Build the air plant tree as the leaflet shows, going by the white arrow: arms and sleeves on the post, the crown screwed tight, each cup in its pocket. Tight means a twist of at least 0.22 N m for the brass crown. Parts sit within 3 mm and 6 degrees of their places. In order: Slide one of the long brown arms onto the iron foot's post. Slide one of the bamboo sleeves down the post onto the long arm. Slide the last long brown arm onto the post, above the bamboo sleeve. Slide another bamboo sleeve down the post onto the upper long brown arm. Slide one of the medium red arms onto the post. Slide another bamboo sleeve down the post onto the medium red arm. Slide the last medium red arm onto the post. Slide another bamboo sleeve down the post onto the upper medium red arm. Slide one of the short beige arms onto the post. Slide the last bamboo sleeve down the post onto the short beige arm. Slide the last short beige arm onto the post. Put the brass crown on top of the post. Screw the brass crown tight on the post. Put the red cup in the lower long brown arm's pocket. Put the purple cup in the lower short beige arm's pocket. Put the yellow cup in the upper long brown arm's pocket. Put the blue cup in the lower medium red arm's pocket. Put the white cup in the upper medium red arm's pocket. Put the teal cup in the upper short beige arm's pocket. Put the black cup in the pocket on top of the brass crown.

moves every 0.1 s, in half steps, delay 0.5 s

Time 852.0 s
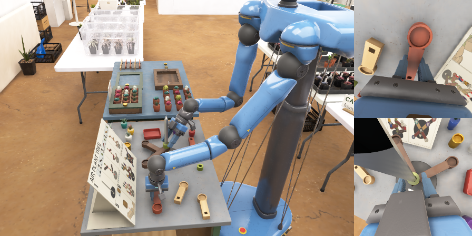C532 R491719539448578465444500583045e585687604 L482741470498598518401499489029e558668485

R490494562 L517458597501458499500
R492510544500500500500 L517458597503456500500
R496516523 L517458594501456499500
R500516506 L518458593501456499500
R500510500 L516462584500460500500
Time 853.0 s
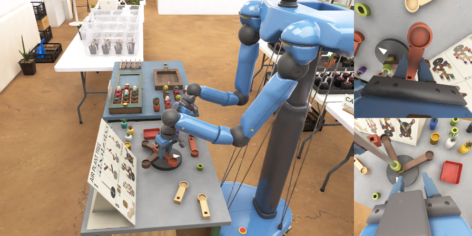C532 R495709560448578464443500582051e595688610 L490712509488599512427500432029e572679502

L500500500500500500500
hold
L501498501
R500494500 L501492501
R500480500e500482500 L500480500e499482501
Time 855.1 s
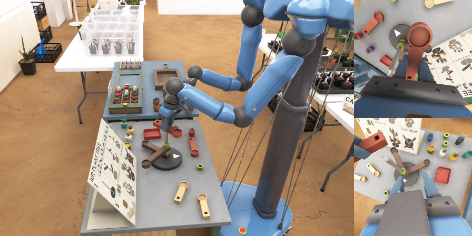C532 R495683560448578465444500583051e594664610 L491681519486598511438500422029e573655506

L500498500
hold
hold
hold
R503498500 L501492501
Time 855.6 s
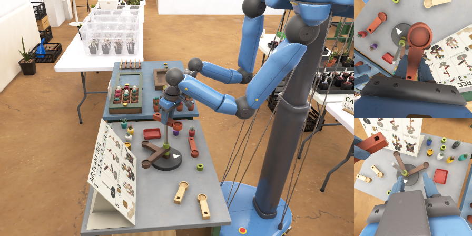C532 R494674560448578465444500583051e595653610 L491673519486598511438500422029e573645506

L501486501
L500484500
L500488500
L500492500
hold
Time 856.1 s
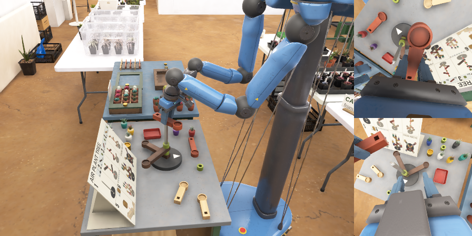C532 R494674560448578465444500583051e595653610 L491673519486598511438500422029e573645506

hold
hold
L508500509
L518500522
L526500531
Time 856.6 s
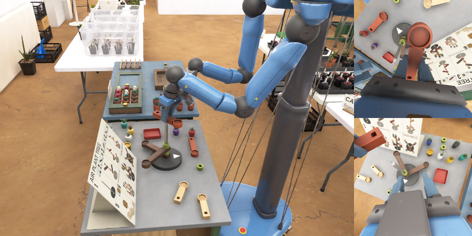C532 R495674560448578465444500583051e595653611 L491669519486598511438500422029e572644507

L531502536
L533506538499498499500
L531510534
L521520522
L510530510
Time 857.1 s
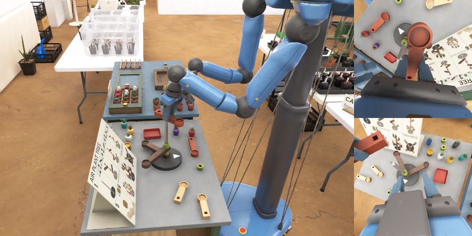C532 R495674560448578465444500583051e595653611 L493670522486598511438500422029e574645507

L503530503
L500524500
L500520500
L500520500
L500520500
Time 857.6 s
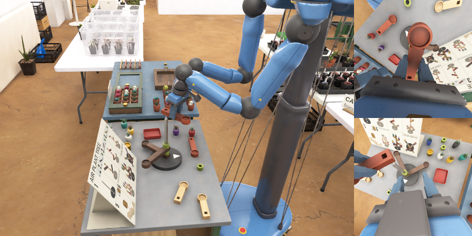C532 R495674560448578465444500583051e595653611 L500673530486599510439500421029e580647510

L501516499
L500512500
hold
hold
hold
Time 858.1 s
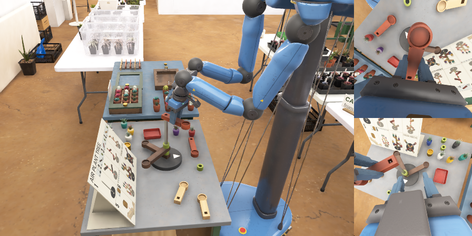C532 R495674560448578465444500583051e595653611 L501680530486599510439500421029e583648509

L500510500
L500524500
L500546500
L500564500
L500574500
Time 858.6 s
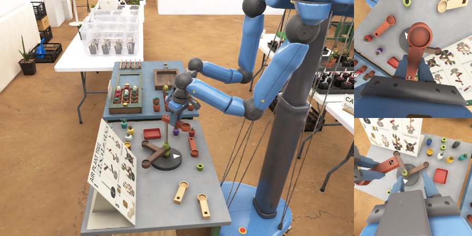C532 R495674560448578465444500583051e595653611 L501682530487599510439500421029e583648509

L500578500
L500578500
L500574500
L500560500
L500544500
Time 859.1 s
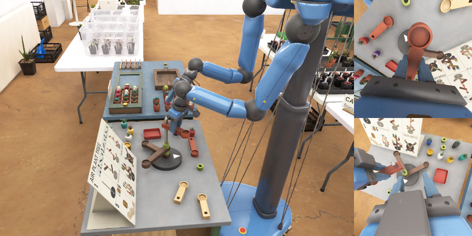C532 R495674560448578465444500583051e595653611 L501694530487599510439500421029e586649509

L500530500
L500518500
L500508500
hold
hold
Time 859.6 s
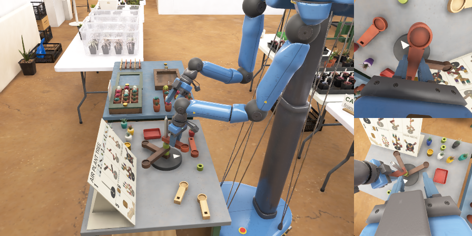C532 R495674560448578465444500583051e595653611 L501715530487599510439500421029e587649508

L500500500500500500513
hold
hold
hold
hold
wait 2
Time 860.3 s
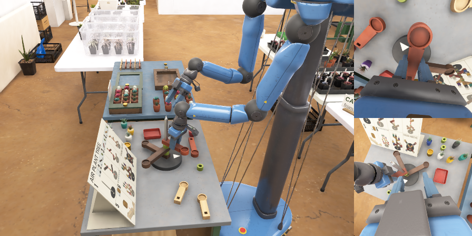C532 R495674560448578465444500583051e595653611 L501717530486598511439500421029e587649508

hold
L501488499
R501500499 L504472496
R507508493500498500500 L507454493
R516518485500494500500 L510440488
R529536470500488500500 L514438468
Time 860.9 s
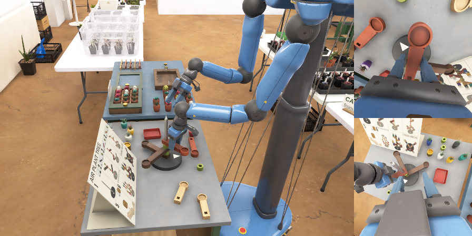C532 R495674560448578465444500583051e595653611 L501717530486598511439500421042e587649508

R542554455500484500500 L516444444
R550566445500480500500 L517462418
R557572441500478500500 L517478399
R560574438499476501500 L516484397
R560576438499476501500 L514490404
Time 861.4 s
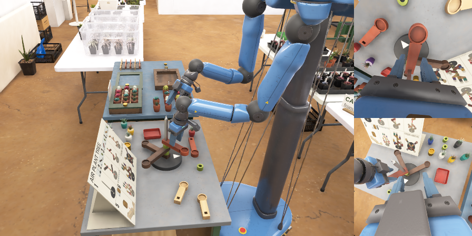C532 R497677558449578463441500581051e597653612 L502706528486598511439500421042e590650507

R558576440500478500500 L512502425
R558576440500478500500 L509512448
R558574440499476499500 L504518472
R558572440499476499500 L502520490
R553568445500480500500
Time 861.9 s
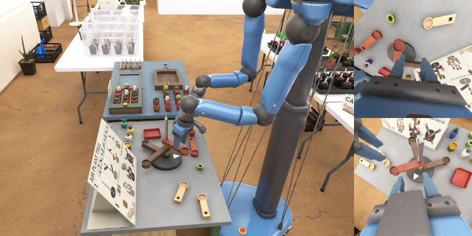C532 R510694544457578455428500569051e602652615 L507698506486598511439500421042e594651503

R544564453500482500500 L500504500
R529556470499488499500
R517546484499494499500
R507530493
R501518499500498500500
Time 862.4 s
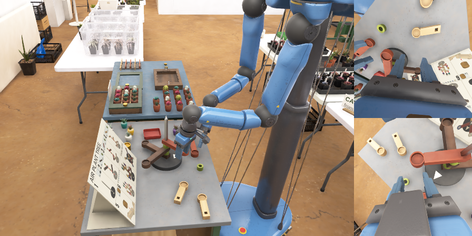C532 R526715527467578446415500552051e599653616 L509701494486598511439500421042e595651501

R500508500
R500502500
hold
hold
R500512500
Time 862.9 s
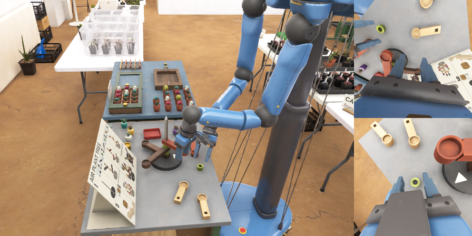C532 R534730520472578444410500544051e595653611 L509701494486598511439500421042e595651501

R500528500
R500544500
R500552500
R499542501
R499526501
R501512501
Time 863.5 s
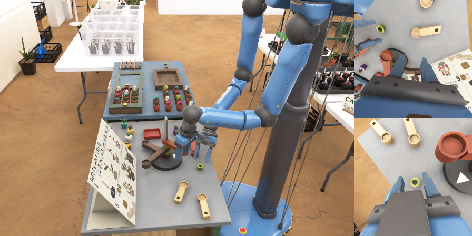C532 R534733520473578443410500543051e593653610 L509701494486598511439500421042e595651501

hold
hold
R500500500500500500469
hold
hold
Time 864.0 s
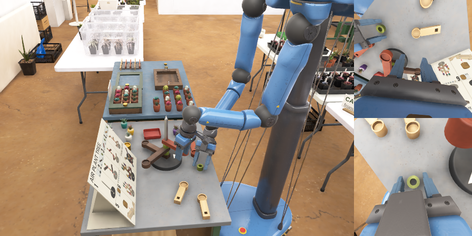C532 R533743520473578443410500543051e590653605 L509701494486598511439500421042e595651501

hold
hold
hold
hold
hold
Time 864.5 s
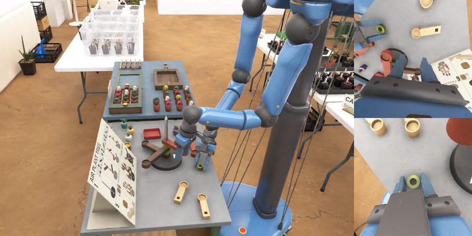C532 R533743520473578443410500543035e590653605 L509701494486598511439500421042e595651501

R500488500
R500474500
R500456500
R497438503
R490418507500504500500
R480406511500508500500
R470400515500510500500
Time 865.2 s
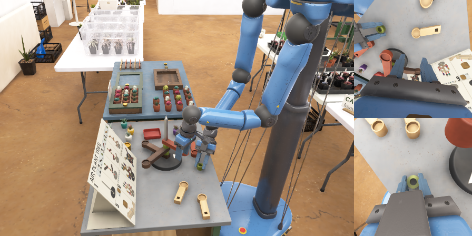C532 R533742520473578443410500543030e590653606 L509701494486598511439500421042e595651501

R464396517500512500500
R461396520500514500500
R457396521500514500500
R451396521500518500500
R445396524500522500500
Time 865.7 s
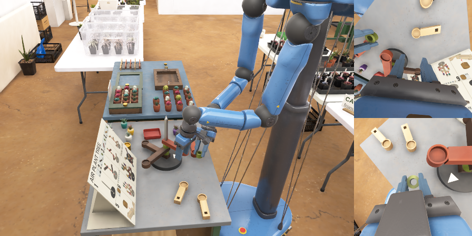C532 R530721522471578445412500547030e596653613 L509701494486598511439500421042e595651501

R435402528500528500500
R427412530500534500500
R417428529501534501500
R410446527501530501500
R419468522500522500500
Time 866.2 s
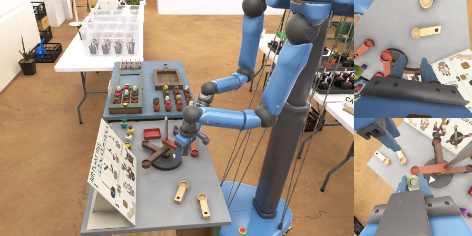C532 R519692528463578449419500559030e597653614 L509701494486598511439500421042e595651501

R434484515500514500500
R454492510500508500500
R474496505500504500500
R490496504
R499498501
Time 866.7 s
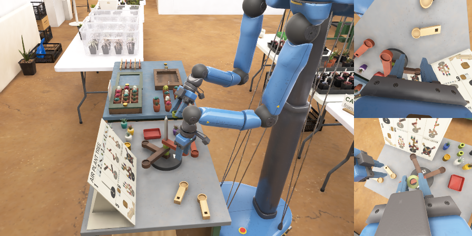C532 R495672536450578462440500580030e585652603 L509701494486598511439500421042e595651501

hold
hold
hold
R500510500
R501520499500500503500
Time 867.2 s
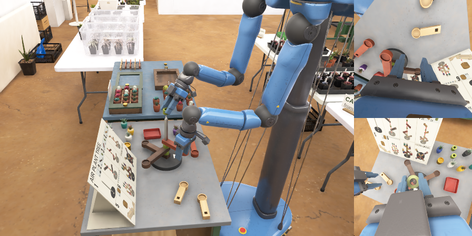C532 R488671537449578464443500582030e581652601 L509701494486598511439500421042e595651501

R501524499
R501524501
R501524501
R500524500
R500528500
R500534500
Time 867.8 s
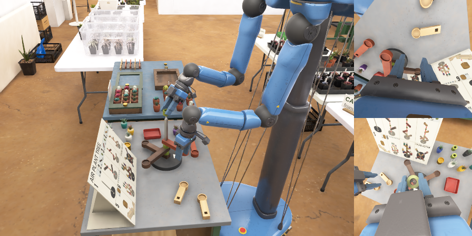C532 R488673537448578464443500582030e581652602 L509701494486598511439500421042e595651501

R500554500
R500572500
R501584501
R500586500
R500576500
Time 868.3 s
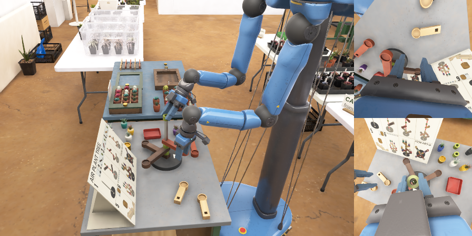C532 R489680537448577464443500582030e583652603 L509701494486598511439500421042e595651501

R500560500
R501540501
R501522501
R501510501
hold
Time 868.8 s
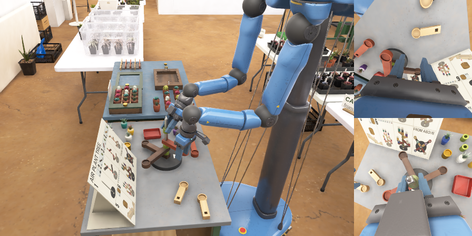C532 R488702537448577464443500582030e584652604 L509701494486598511439500421042e595651501

hold
R500502500500500497515
hold
R501500499500500500500
R501500499
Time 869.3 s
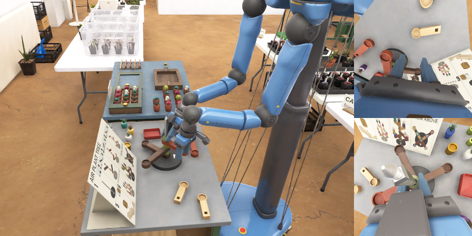C532 R488710537448577464443500582030e584652603 L509701494486598511439500421042e595651501

hold
hold
hold
hold
R505492506 L504500513499506499506
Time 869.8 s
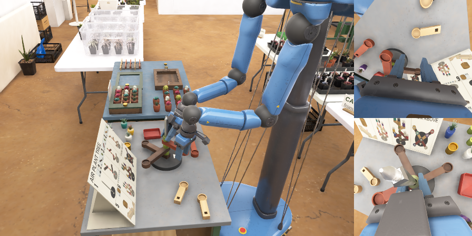C532 R489710537448578464443500582038e584652603 L509701494486598511439500421042e595651501

R512480510 L508504531497514497500
R524464516 L515508557496524496500
R530454526501502499500 L524512581496534496500
R525454556503508494500 L527514598496542496500
R512460582505516490500 L528518606497542497500
R495476600508522485500 L526524613501540499500
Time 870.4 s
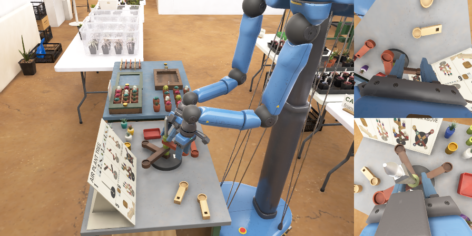C532 R489709538448578464443500582045e584652604 L509702496487599510436500423042e595651501

R484490611510524482500 L523530613506538503500
R477498615511526479500 L523534613510534505500
R474498615511528479500 L523538613515530505500
R475496617508528479500 L525544611518526505500
R478496617508528479500 L526548610518522505500
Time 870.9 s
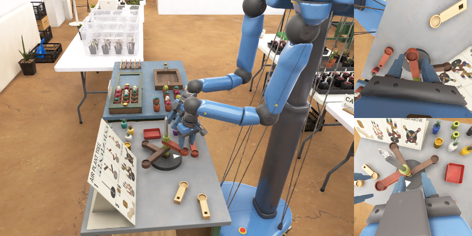C532 R495698552450581471450501587045e593653609 L516706520494599510414500449048e598652505

R478498617506528478500 L527550601518518502500
R478498614506528478500 L523550588518516502500
R478498608505526479500 L515548563514510503500
R479500600503524480500 L509546538510506502500
R483508579502520484500 L502534517
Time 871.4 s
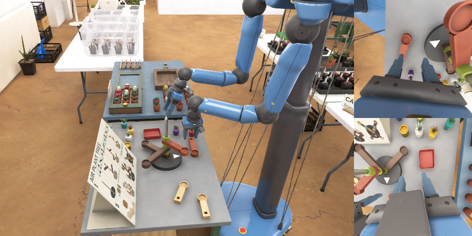C532 R488697587463592490475501597045e587653609 L523718554495597524402500479048e599652509

R490516556502514487500 L501520504
R495520530 L501510499
R500518508
hold
R500502500 L500498500
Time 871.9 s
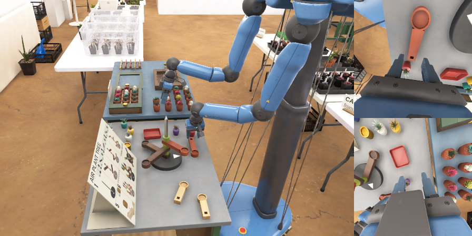C532 R483697612478598499497501600045e576651610 L527730570496594534401500488048e596651512

hold
hold
L500512500
L500528500
L500542500
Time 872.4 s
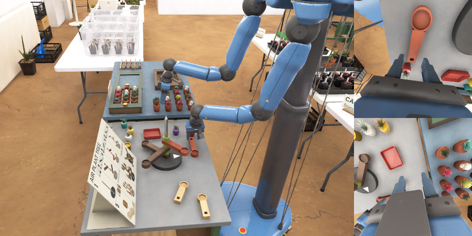C532 R482701618482598500501500600045e571650612 L527732570496594534401500488048e595651513

L499550499
L501542499
L500524500
L501510499
hold
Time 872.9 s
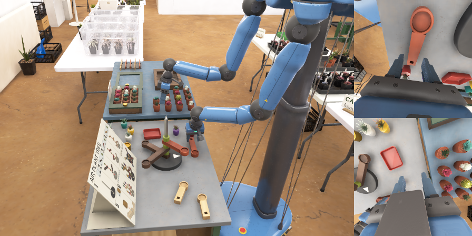C532 R482701618482598500501500600045e571650612 L527738570496594534401500488048e593650514

L501500499
L500500500500500500469
hold
hold
hold
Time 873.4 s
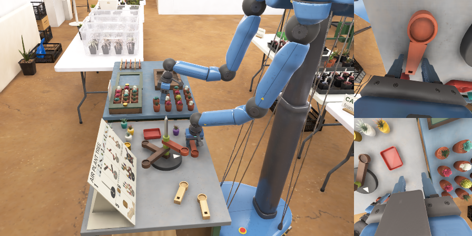C532 R482701618482598500501500600045e571650612 L527744569496594534401500488048e590649516

hold
hold
hold
hold
L500488500
L500476500
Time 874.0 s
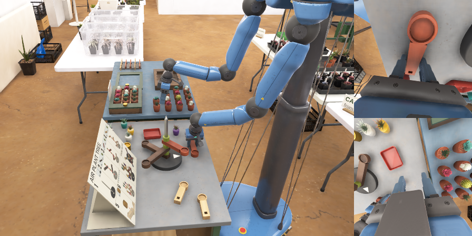C532 R482701618482598500501500600045e571650612 L527744569496594534401500488030e590649516

L500456500499498501500
L499438499500494500500
L490420493500476500500
L482412487500458500500
L476416484500446500500
L472422482500438500500
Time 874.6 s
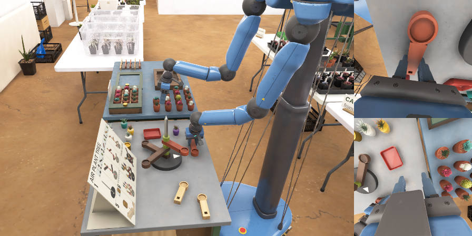C532 R482701618482598500501500600045e571650612 L527741569496594534401500488029e593650514

L472424482500434500500
L472428479500434500500
L472428477500436500500
L472426477500436500500
L472422477500436500500
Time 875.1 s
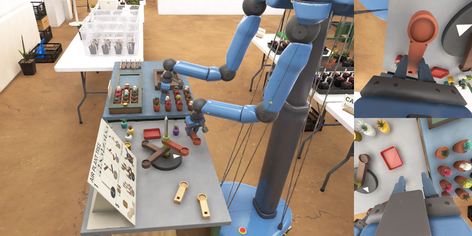C532 R482701618482598500501500600045e571650612 L523721567486594531408499460029e600652510

L471420475500436500500
L470420474500438500500
L468418472500438500500
L467426468500438500500
L466438464499436499500
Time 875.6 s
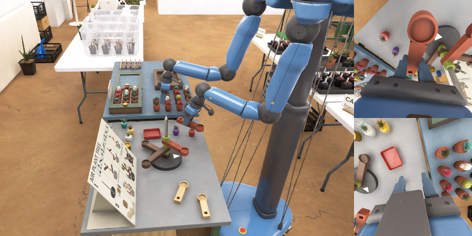C532 R482701618482598500501500600045e571650612 L516700561470594517449500414029e601652510

L464452459499434499500
L463466455500434500500
L465478454500436500500
L466488455499442501500
L473492462499452501500
